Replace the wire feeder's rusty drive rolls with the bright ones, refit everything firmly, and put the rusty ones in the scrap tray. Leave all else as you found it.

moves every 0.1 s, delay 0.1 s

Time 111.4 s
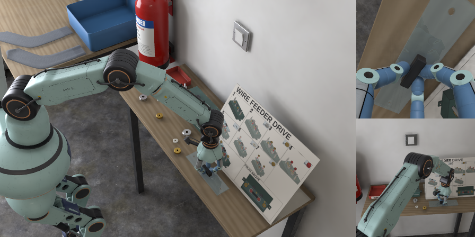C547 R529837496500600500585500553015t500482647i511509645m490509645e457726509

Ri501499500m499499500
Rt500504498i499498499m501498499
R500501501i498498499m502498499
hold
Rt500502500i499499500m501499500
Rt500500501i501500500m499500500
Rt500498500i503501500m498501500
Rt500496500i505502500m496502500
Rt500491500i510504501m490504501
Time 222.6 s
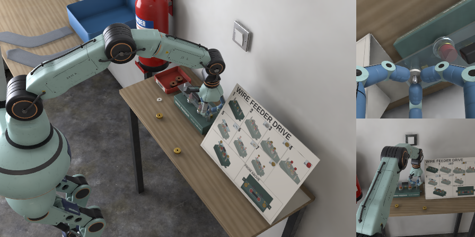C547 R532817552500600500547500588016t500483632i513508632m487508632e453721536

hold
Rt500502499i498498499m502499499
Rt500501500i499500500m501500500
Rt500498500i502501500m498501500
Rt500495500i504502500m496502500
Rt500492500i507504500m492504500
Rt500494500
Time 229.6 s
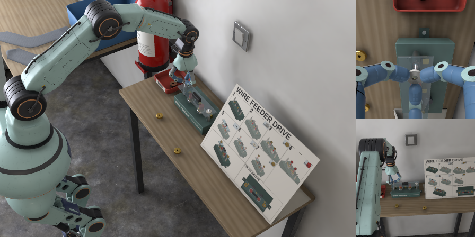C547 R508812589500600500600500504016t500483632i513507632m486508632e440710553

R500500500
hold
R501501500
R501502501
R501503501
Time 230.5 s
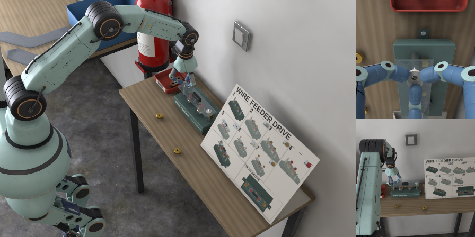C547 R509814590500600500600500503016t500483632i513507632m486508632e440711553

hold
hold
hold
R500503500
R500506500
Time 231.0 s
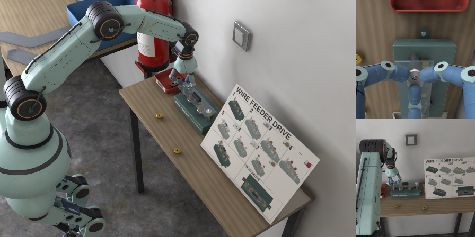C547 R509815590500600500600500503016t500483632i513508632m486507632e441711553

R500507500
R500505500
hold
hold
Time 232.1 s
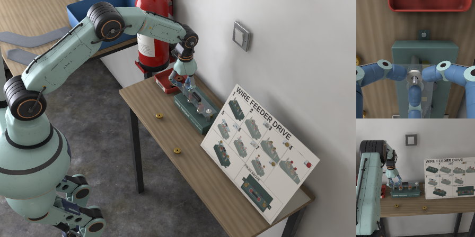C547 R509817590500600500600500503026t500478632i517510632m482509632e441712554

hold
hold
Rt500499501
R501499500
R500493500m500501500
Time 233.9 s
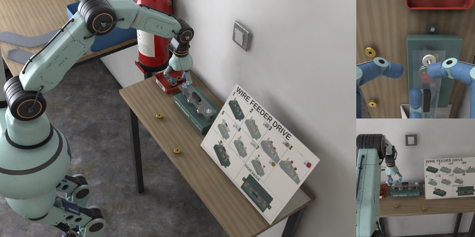C547 R504808586500600500600500503061t500461644i533519643m467519644e436703550

Rt500452507i539523508m461523508
Rt500465500i531518500m469518500
Rm482510497
hold
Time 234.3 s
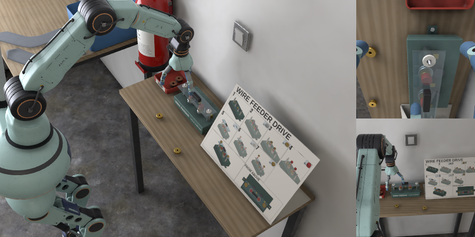C547 R504808586500600500600500503142t500419647i568540647m432540647e436703550

hold
hold
R497501498500496500500t500506500i495497500m505497500
R494501495500490500500t500513500i490494500m511494500
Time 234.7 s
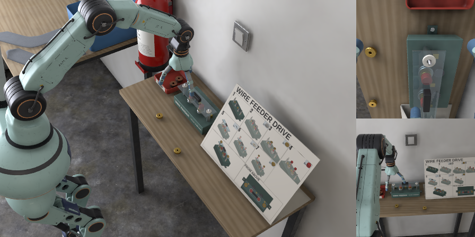C547 R503808585500600500600500506142t500419647i569540647m431540647e436703550

R491501492500484500500t500512500i490494500m510494500
R487502491500479500500t500509500i491495500m510494500
R484503489500475501500t500506500i491495500m510494500
R483504487500472501500t500505500i490495500m510494500
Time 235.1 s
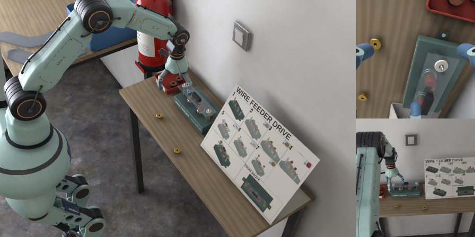C547 R498809581500600500594500535115t500433647i557533647m445532647e433699548

R483505486500471500500t500505500i491495500m510494500
R483505486500471500500t500507500i491494500m510494500
R483505486499471500500t500508500i490494500m510494500
R484506486499471500500t500508500i490494500m510494500
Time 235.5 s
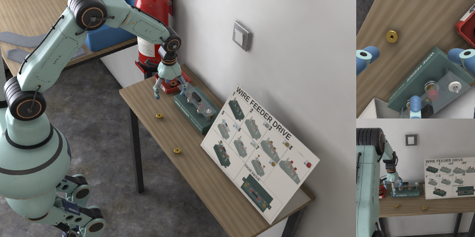C547 R491811575501600500570500572091t500442647i545526647m457525647e429694545

R484508486500471501500t500508500i490494500m510494500
R486509486500471501500t500508500i490494500m511494500
R488512488500471500500t500508500i489494500m511494500
R490516490500470500500t500511500i489494500m511494500
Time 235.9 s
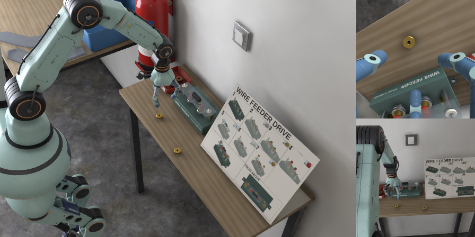C547 R484815569500600500532499595066t500452647i533519647m469518647e427692543

R493519492499471500500t500512500i489494500m505497500
R495521494499471500500t500512500i495497500m505497500
R496522496500471501500t500513500i496497500
R498521498500471500500t500503499i496497499m504498499
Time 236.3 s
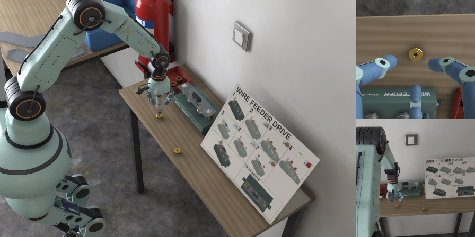C547 R482824567500600500489500599044t500466647i524514647m476514647e430695544

R499520499500475500500t500511496i485491493m515491493
R499517500500481500500t500504499i495498499m504498499
R500512499500490500500t500514496i487493494m513493494
R500507500t500500502i508505503m493504503
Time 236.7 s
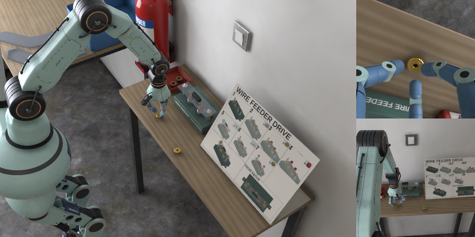C547 R482831566500600500461500592023t500476645i515508644m485509644e434699545

R500504500
hold
hold
hold
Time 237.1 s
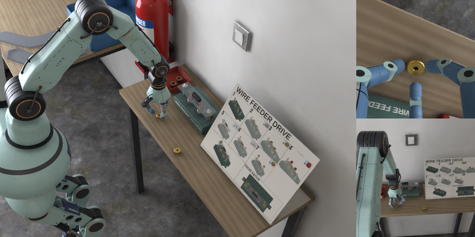C547 R482832566500600500461500592035t500474647i522513646m479512646e434699546

R500506500
R500511501
R501512501
R501509501
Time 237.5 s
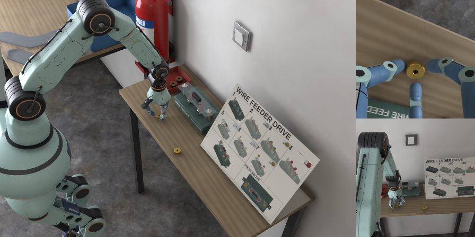C547 R482836567500600500461500592036t500474647i523513646m478513646e436702546

R500505500
hold
hold
hold
Rt500505500i496498500m504498500
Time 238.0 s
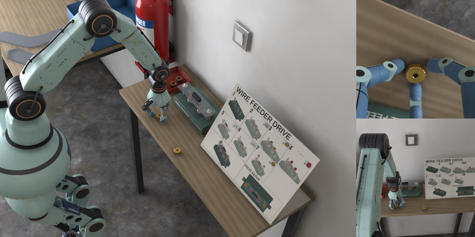C547 R482837567500600500461500592036t500474647i523513646m478513646e437702547

hold
Rt500505500i496498500
Rt500505500i496498500m504498500
Rt500505500i496498500m504498500
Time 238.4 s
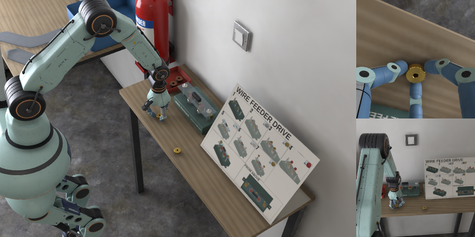C547 R482837567500600500461500592026t500480647i519511646m482511646e437702547

Rt500501500i496498500m504498500
Rt500504498i496497498m504497498
Rt500513494i486491492m514491492
Rt500520489i477486485m523486485
Rt500522488i475485483m525486483
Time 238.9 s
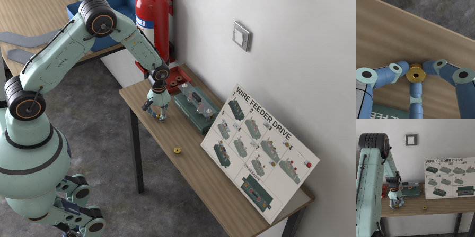C547 R482837567500600500461500592021t500482646i516510646m484509646e437702547

R500497500500499500500t500515492i483489490m518490489
R500492500t500514494m518490490
R503483502500494500500
R508472507500485500500t500514493
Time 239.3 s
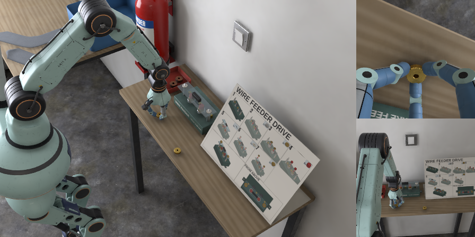C547 R482834567500600500457500590020t500482646i516509646m484509646e435700546

R515465514500473500500
R523464520500462500500
R528464524500454500500t500516493i482489490m519490489
R530465526499450500500t500518491i480488488m521488487
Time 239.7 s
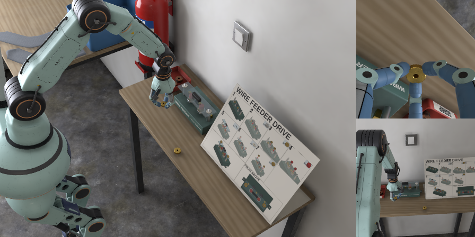C547 R490820573500600500423500564020t500482646i516509646m484509646e432698546

R530467526499451500500t500519489i477486485m524487484
R531469527500453500500t500520489i476485484m525486483
R527478523500463500500
R522488519500474500500
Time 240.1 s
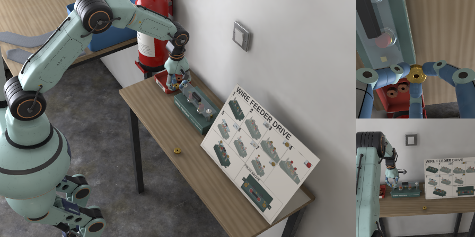C547 R503806585500600500400500498020t500483646i516510646m484509646e435703550

R515500513500485500500
R508510507501492500500
R503511502
R501506500
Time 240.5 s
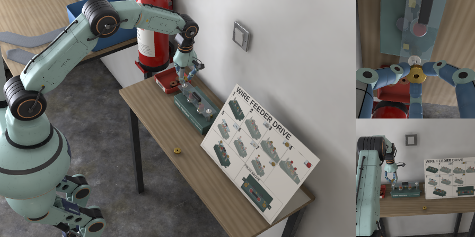C547 R508807590500600500403500477020t500483646i516510646m484509646e439708552

hold
hold
hold
R500502500
R500504500
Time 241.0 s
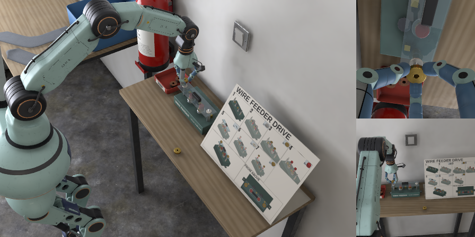C547 R508808590500600500403500477020t500483646i516510646m484509646e439708552

R500505500
R500505500t500514493i483488489m519490489
R500505500t500513494i484489490m518490490
R500505500
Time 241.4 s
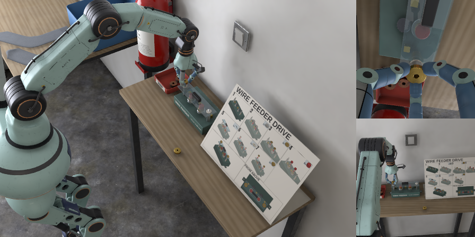C547 R508810590500600500403500478020t500483646i516510646m484509646e440709553

hold
hold
R500501499500509500500t500517491i480487487m521488487
R500501499500521500500t500515493i482489490m519490489
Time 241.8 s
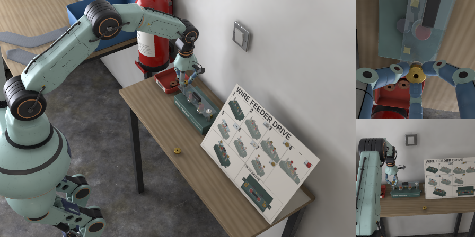C547 R508811590500600500402500479020t500482646i516509646m484509646e440709553

R500501499500538500500t500517491i480488488m521488487
R500501499500552500500t500519490i477487486m524487485
R500501499500558500500t500520489i476486484m525486483
R499501499500560500500
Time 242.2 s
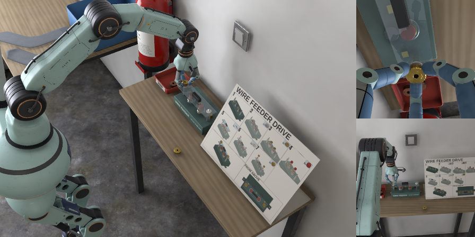C547 R509811590500600500408500539020t500483646i516509646m485510646e440709553

R499501499500560500500
R499500499500559500500
R499500499500560500500
R499501500500560500500
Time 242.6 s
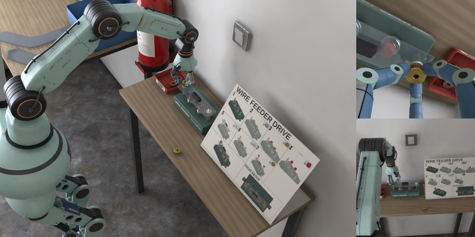C547 R508811589501600500474500596020t500483646i516510645m485510646e439709553

R499501500500559500500
R499500500500559500500
R499501500501559500500
R499501500501559500500
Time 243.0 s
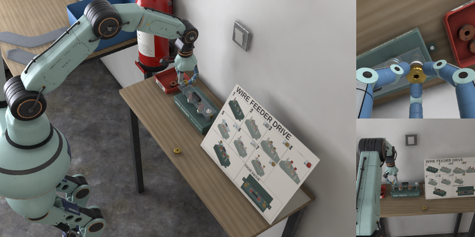C547 R508811589500600500568500574020t500483646i516510645m485510646e439709553

R499500500500558500500
R499500500500560500500
R499501501500560500500
R500501500500559499500
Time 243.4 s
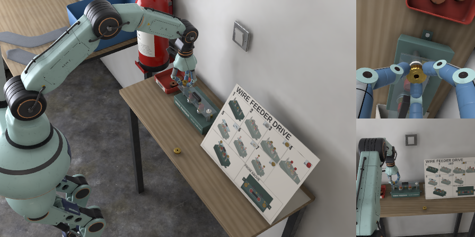C547 R508811589500600500600500505020t500483646i516510646m485510646e440709553

R500500500500559499500
R500500501501560500500
R500501500501559500500t500519490m524484483
R500500500500560499500
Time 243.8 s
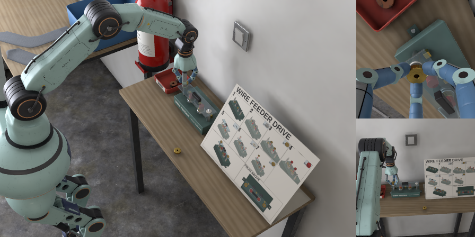C547 R508811590500600500567500426020t500483646i516509646m485510645e440709553

R500500500500559499500
R500501500500560500500
R500500500500560500500
R500500500500557500500
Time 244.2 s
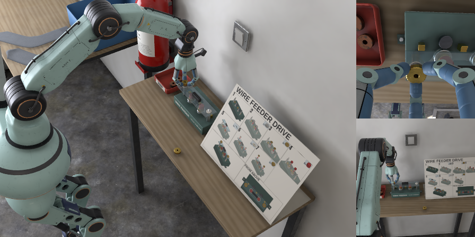C547 R508811590500600500485500401020t500483646i516509645m485509645e440710553

R500501500500549499500
R500500499500535499500
R500500499500519500500
R500501500500507500500
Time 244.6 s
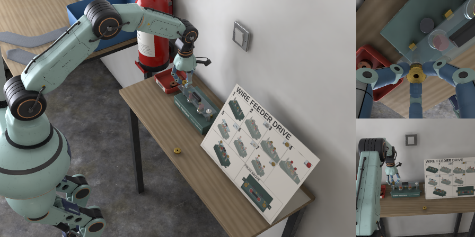C547 R508811590500600500429500430020t500483646i516509645m485509645e440709553

R500500500500501500500
hold
Rt500515493i481489489m519489489
R500500499500498500500t500505498i493496497m507496497
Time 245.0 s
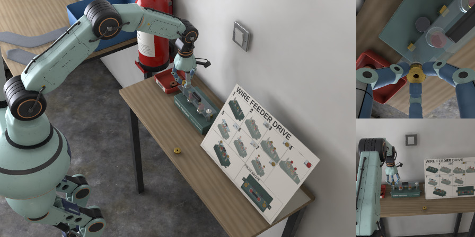C547 R508811590500600500427500432020t500483646i516509645m485509645e440709553

R500500499500495500500t500499500i501500500m499500500
R499501500500485500500t500497500i503501500m498502500
R499501500500473500500t500497500i504502500m497502500
R500500500500460500500m498502500
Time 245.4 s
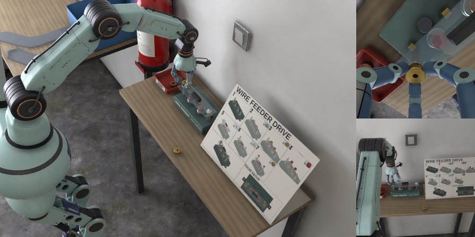C547 R508812590500600500439500421025t500479647i518511646m482510646e439709553

R500499500499450500500t500499499i501501500m499501500
R500499500499445500500t500499500
R500500500500444501500t500498500i501500500m499501500
R500500500500444501500
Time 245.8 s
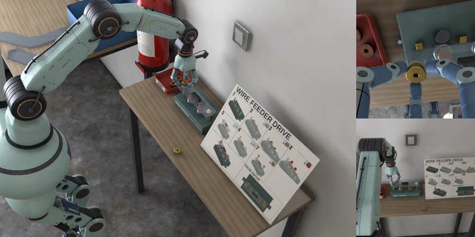C547 R508811590500600500510500400029t500478646i520512646m481511646e439709553

R500500500500445500500t500498500m498501500
R500500500500444500500i501501501m499501501
R500500500500445500500
R500500500500445500500
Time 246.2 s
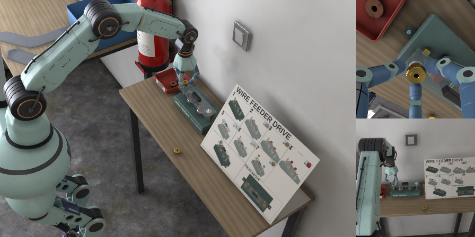C547 R508811590500600500580500440033t500476646i521512646m479512646e439709553

R500500500499445500500
R500500500499445501500
R500500500500445501500
R501500500500445500500
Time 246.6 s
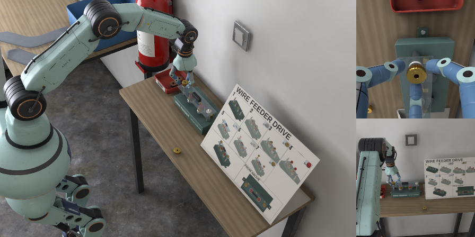C547 R508811590500600500598500520033t500476646i521513647m479513647e439709553

R500500500500445500500
R500500500499445500500
R500500500499445500500
R500500500500445501500
